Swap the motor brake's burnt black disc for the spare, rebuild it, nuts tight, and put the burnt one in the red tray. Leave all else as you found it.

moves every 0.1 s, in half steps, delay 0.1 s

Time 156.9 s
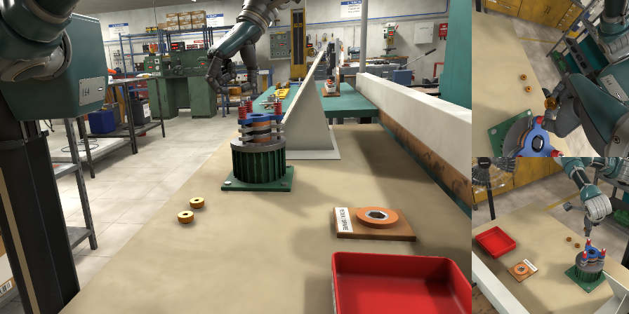C516 R496515411500600500404500473011t517528606i517565608m507545562r490543556l478542551e468454363

R450498414500612500500e404516381
R449500416500612500500e386524383
R450506419500614500500e374546388
R452512421499614502500e363568396
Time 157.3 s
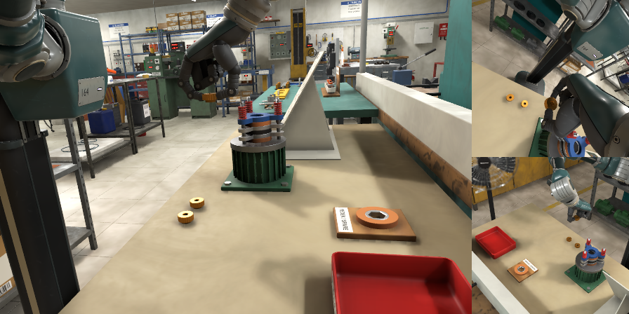C516 R487515393501600500414501551011t517528606i517565608m507545562r490543556l478542551e445459339

R455522425499612502500e356588411
R457534430500612500500e346598431
R459550435500612500500e343604451
R463564442500612500500
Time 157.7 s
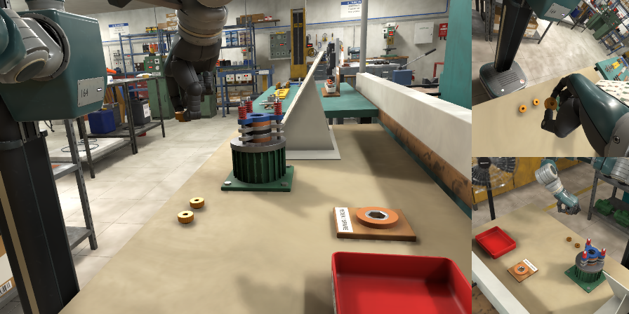C516 R478523378500600501478500597011t517528606i517565608m507545562r490543556l478542551e414479323

R468582453497608501500
R475598463497600501500
R483606477498586499500e398566519
R489608488498572499500e419542518
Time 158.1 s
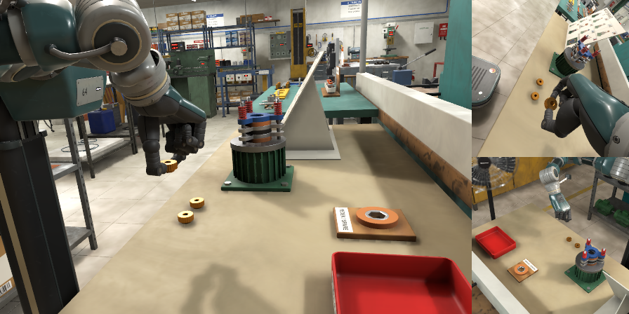C516 R474542370500600500547500588011t517528606i517565608m507545562r490543556l478542551e388496324

R493602495498558499500e449508512
R496586501498546499500e477482505
R497554501498528499500e491484501
R499522504e498492499
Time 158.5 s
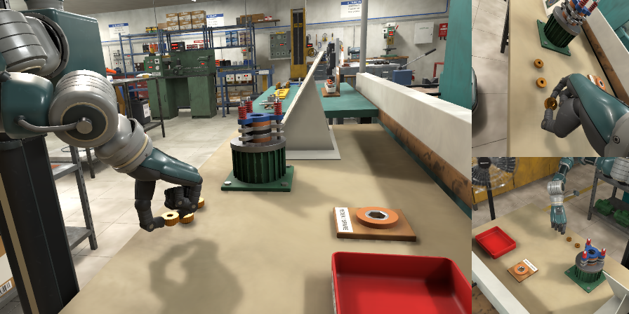C516 R473559369499600501574500567011t517528606i517565608m507545562r490543556l478542551e382495325

hold
R499502502
hold
hold
hold
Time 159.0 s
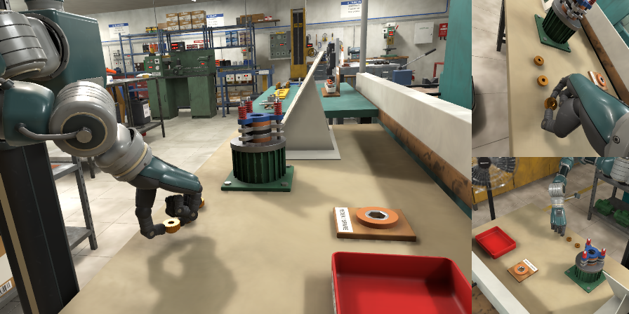C516 R473560369500600500574500567011t517528606i517565608m507545562r490543556l478542551e382495325

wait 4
R501508503
R501518504
R499520504e510488497
R497516503t500503499i501494498e503486497
